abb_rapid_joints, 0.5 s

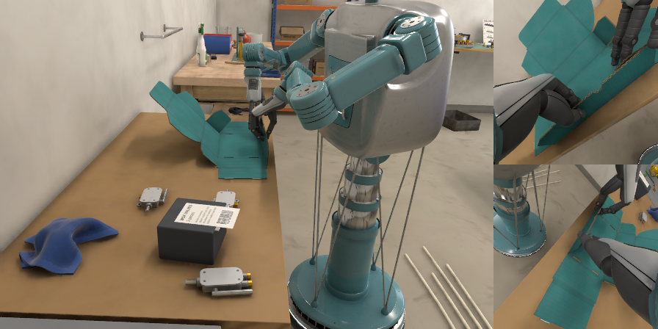R joints 23 57 -26 131 68 -91 -23, 324 -268 915, -10 -35 -93, 28 89 -36, 30, tips 55 104 74, 26 143 97, 4 154 102. L joints 68 10 -93 118 27 -98 91, 353 -44 905, -5 0 -100, -98 20 5, 0, tips 16 -39 123, 22 -51 125, 4 -51 124. Torso joints 333. Base. Camera 700 1126 1331, -22 -89 -40, -97 23 2
T_ROB_R: MoveAbsJ [23.0,57.2,-26.2,130.6,67.9,-91.0,-22.8], vmax, fine, tool0;
T_ROB_R: g_MoveTo 29.5;
T_ROB_R: Set_thumb [55.2,103.8,74.3];
T_ROB_R: Set_index [26.2,143.0,97.0];
T_ROB_R: Set_middle [3.8,153.6,101.8];
T_ROB_L: MoveAbsJ [67.6,9.8,-92.6,118.0,27.4,-98.3,91.2], vmax, fine, tool0;
T_ROB_L: g_MoveTo 0.0;
T_ROB_L: Set_thumb [15.6,-38.9,123.1];
T_ROB_L: Set_index [22.0,-50.6,125.4];
T_ROB_L: Set_middle [3.9,-51.3,123.7];
Set_torso [333.3];
Set_base [0.0,0.0,0.0];

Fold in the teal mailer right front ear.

T_ROB_R: MoveAbsJ [18.0,62.5,-20.1,126.6,73.9,-84.0,-29.9], vmax, fine, tool0;
T_ROB_R: g_MoveTo 29.9;
T_ROB_R: Set_index [28.2,143.0,97.0];
T_ROB_R: Set_middle [3.9,153.6,101.8];
T_ROB_L: MoveAbsJ [67.2,9.7,-93.1,117.3,27.2,-97.8,91.2], vmax, fine, tool0;
T_ROB_L: Set_thumb [20.4,-65.9,110.1];
T_ROB_L: Set_index [19.0,-29.6,114.3];
T_ROB_L: Set_middle [4.4,-45.3,120.6];
